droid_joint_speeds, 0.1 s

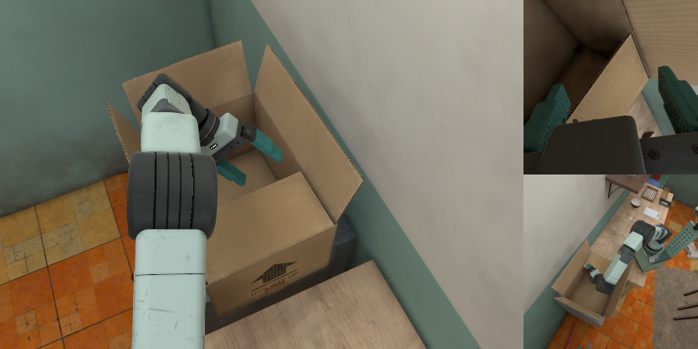R joints -16 54 19 74 -57 85 30, 552 75 1133, 8 -72 -69, 34 -63 70, 94. Camera 107 -134 1910, 47 21 -85, 36 -93 -3

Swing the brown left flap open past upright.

[0.03, 0.06, -0.07, 0.29, -0.05, -0.26, 0.24, 0.00]
